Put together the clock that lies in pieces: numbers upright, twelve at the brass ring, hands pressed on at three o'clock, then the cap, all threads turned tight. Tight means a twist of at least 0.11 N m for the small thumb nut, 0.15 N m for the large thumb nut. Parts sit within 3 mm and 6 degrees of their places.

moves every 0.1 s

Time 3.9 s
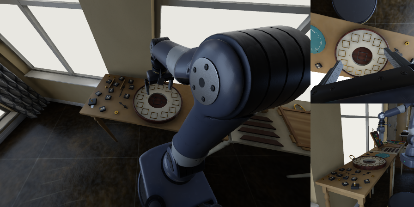C554 R502617352501600500405501470110e522526276

R500501500
R494504501
R485509502500499500500
R472517504
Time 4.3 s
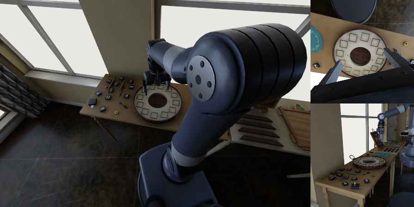C554 R497620352501600500405501469110e521526278

R458525506500498500500
R450530507500498500500
R448531507500498501460
R447531507500497501460
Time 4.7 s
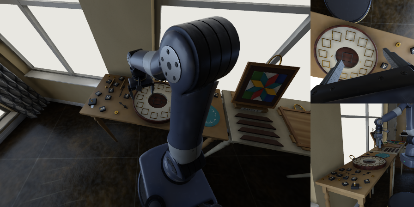C554 R476632356501600500406501466100e512529291

R445532508500497501460
R445532508500498501460
R446532508500498501467
R447531507501497501500
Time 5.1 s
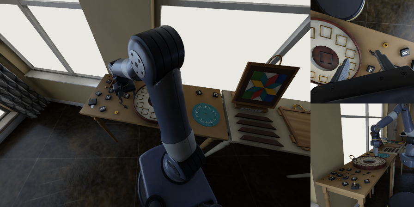C554 R452646359501600500407501462064e497537304

R447531507501497500500
R446531508500498500500
R446531508500498501500
R446531508500497501500
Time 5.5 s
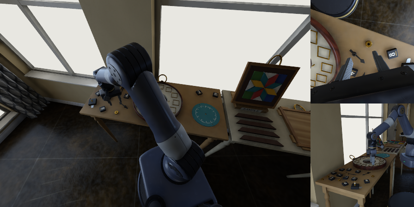C554 R432657362502600500409502460054e480550313

R446531508500497501500
R447531508500498501500
R448531508500498501500
R456527507501498501500
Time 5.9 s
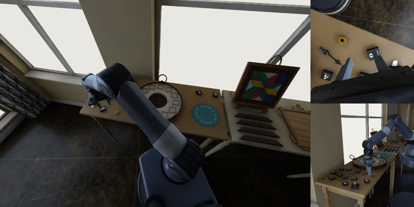C554 R406672366502600500410501456054e464569319

R468519505501498501500
R482510503
hold
R500501500
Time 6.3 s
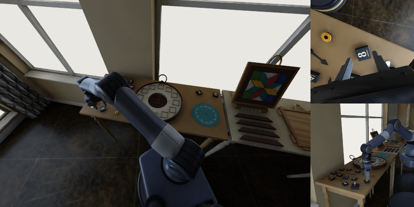C554 R399676367501600500411501455054e458579320

hold
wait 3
R501501501
hold
hold
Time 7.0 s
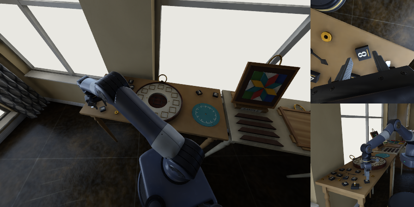C554 R399676367501600500411501455054e458579320

hold
R500505500
R499510500
R499514500
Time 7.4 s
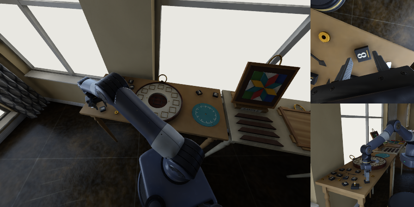C554 R399679367501600500411501455054e458580321

R499515501
R500514501
R500510500
R501505499
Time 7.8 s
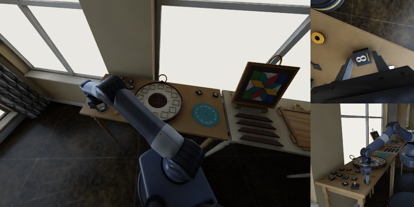C554 R399684367501600500411501455054e456584322

hold
hold
R500501500500500500460
R500501500500500500460
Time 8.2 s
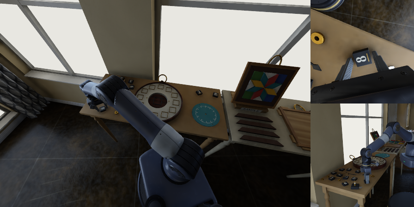C554 R399684367501600500411501455048e456584322

R501501500500500500460
R501500500500500500460
R501500500500500500490
R501500500500500500490
R501500500500500500490
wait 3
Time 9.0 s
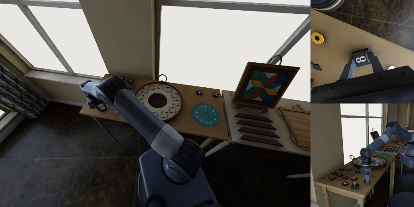C554 R399684367501600500411501455039e456584322

hold
R502496500500499500500
R507490500500497500500
R522486501500492501500
R538484503500487500500
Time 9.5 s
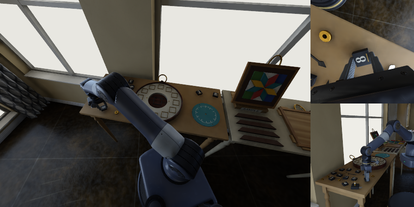C554 R403680368501600501414501449039e459578321

R551484504500482500500
R559487504500479500500
R564487504500478500500
R563488504500478499500
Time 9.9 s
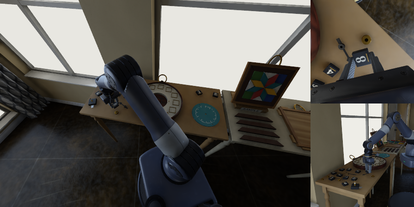C554 R427674369500600501433500426039e473562322

R564489505500477499500
R563492505500477500500
R562497505500477500500
R558501505500479499500
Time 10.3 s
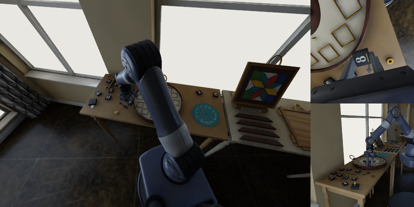C554 R455670371500600500462500407039e488551322

R547504504501483499500
R531504502501489499500
R515503501500494499500
R505502500
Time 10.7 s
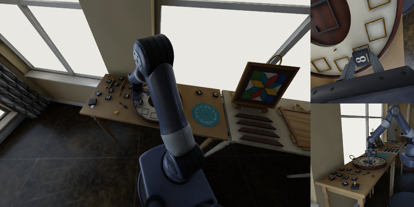C554 R469671372500600501480501402039e495548323

hold
hold
R500500500
hold
R500502500
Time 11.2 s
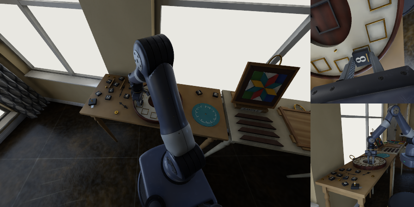C554 R469671372501600501480501402039e495548323

R499505500
R498508500
R498510499
R499510499
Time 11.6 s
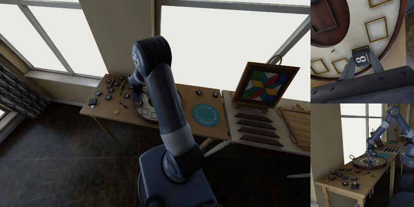C554 R469674372501600501480501402039e494550324

R500509500
R500506500
R501503500
hold
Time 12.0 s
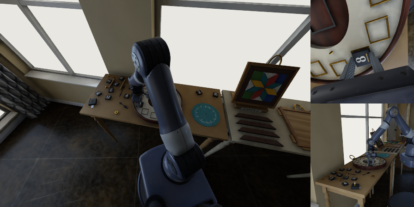C554 R469676372501600501480501402039e493551326

hold
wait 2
R500501500500500500510
hold
hold
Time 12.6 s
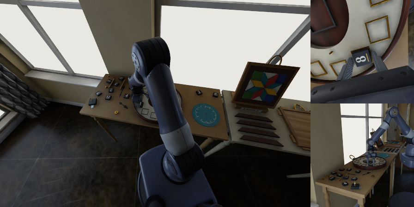C554 R469676372501600501480501402049e493552326

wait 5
R500501499
hold
hold
hold
R501495500
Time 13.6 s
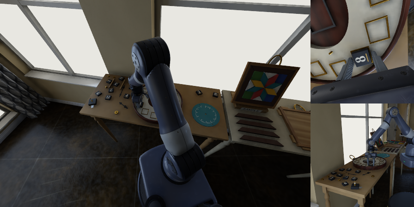C554 R469676372501600501480501402049e493552326

R502490500
R510487502500498501500
R522487506500497500500
R537491511500496500500
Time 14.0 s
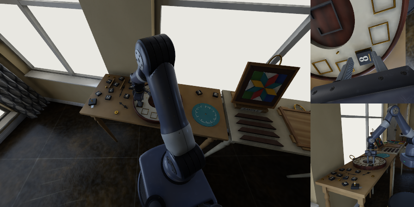C554 R473671373500600501482501402049e497548324

R549497514500494500500
R555501516500493500500
R556501517500492500505
R556502516501492500500
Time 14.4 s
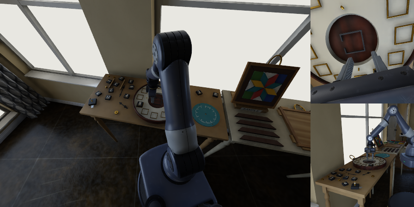C554 R496670380500600500493500400052e509547327

R556502517501493499500
R557501517500493499500
R557501517500493499500
R556502516500493500500
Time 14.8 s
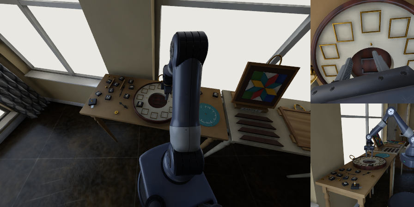C554 R521670387500600501504501400054e522549331

R556502516500493500500
R557501517501493499500
R557501517501493499500
R556502517500493499500
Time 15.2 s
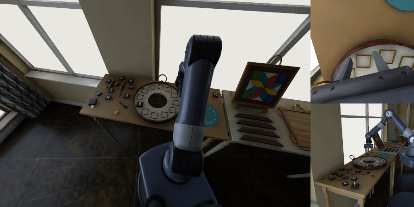C554 R545671394500600501515501401054e535553334

R556504517500493500500
R556507516501492500500
R556509516501492499500
R554510516500493499500
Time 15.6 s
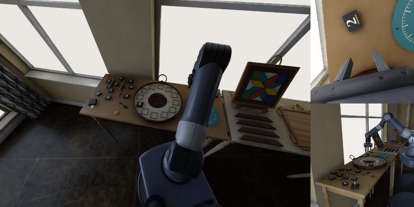C554 R570673402499600501526501403054e548562339

R552510515500494500500
R540508512501495500500
R527505508501497499500
R512503504
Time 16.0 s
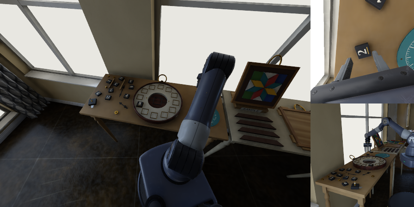C555 R588676407499600501533501406054e557573342

hold
R500501499
R500500499500499500500
hold
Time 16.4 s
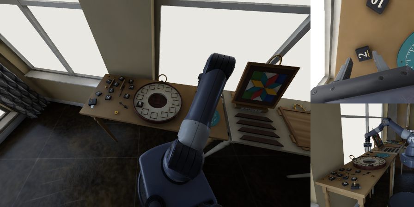C555 R589676407500600501533501406054e558573342

R499501500500500500500
hold
R499504499
R498508497
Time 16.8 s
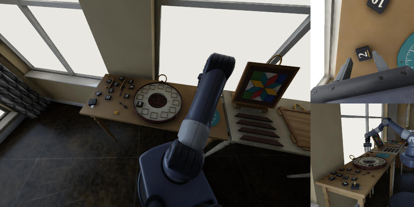C555 R589677407500600501534501406054e558573342

R498512497
R499514498
R499515499
R499512499
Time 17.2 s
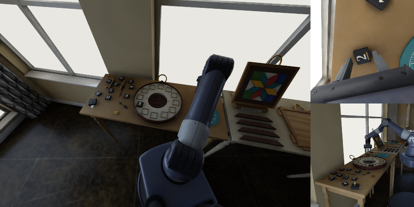C555 R588682406500600501534501406054e558575343

R500507499
hold
R500501500
R500501500500500500460
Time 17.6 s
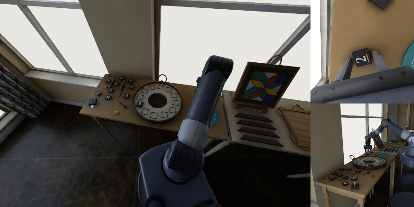C555 R588684406500600501534501406054e558576344

R500501500500500500460
R500500499500500500460
R500500499500500500460
hold
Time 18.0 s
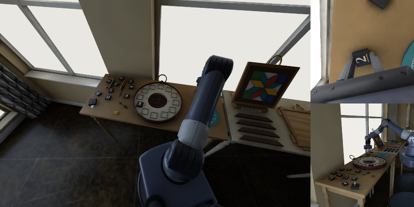C555 R588684406500600501534501406039e558576344

R500501500
hold
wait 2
R497495499
R493490498500502500500
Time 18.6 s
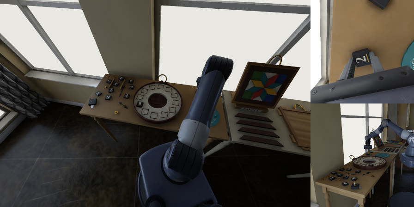C555 R588683406500600501534501406039e558576343

R480485495500506500500
R465483492500510500500
R452481489500514500500
R446483487499516500500
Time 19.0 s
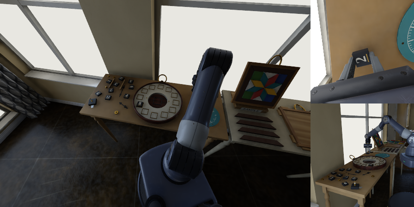C555 R574676403500600501520501402039e550565340

R443485486499517500500
R442488486499517501500
R442494487500517501500
R445500487500516501500
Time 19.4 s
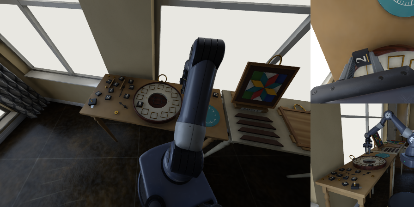C555 R549670397501600501494501400039e536555336

R457503490500512500500
R471504493500508500500
R485503496500505501500
hold
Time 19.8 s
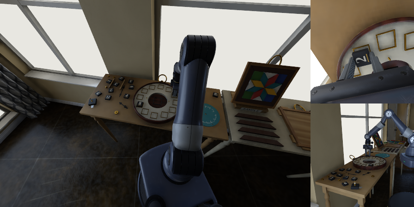C555 R535672394501600501481501402039e529553334

hold
R501504500
R500508499
R500510499500499500500
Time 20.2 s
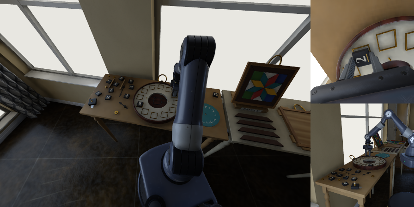C555 R535673394500600501480501402039e529554335

R500510499
R500509499
R500506499
R500503500
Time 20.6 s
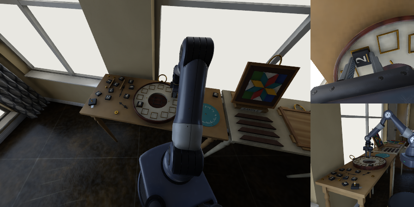C555 R535676394500600501481501402039e529555337

hold
hold
hold
R501501500500500500510
hold
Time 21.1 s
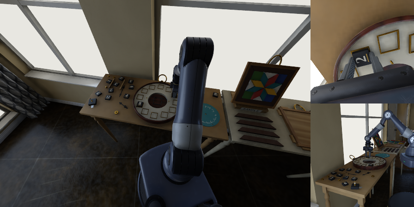C554 R535676394500600501481501402039e529555337

hold
hold
hold
hold
R499496499
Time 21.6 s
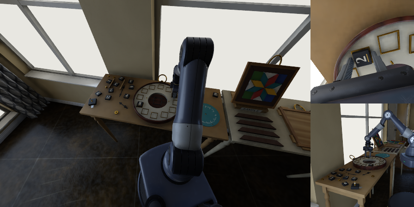C555 R535676394500600501481501402049e530555337

R497490500
R488486504
R476486507500499500500
R459492512
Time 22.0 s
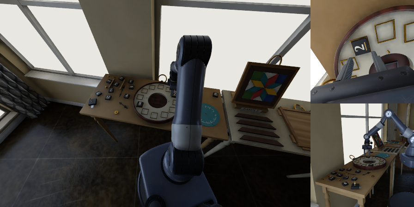C555 R527670396500600501482501402049e526553335

R447497516500498500505
R441501518
R439502518500499500500
R439502519500498500500
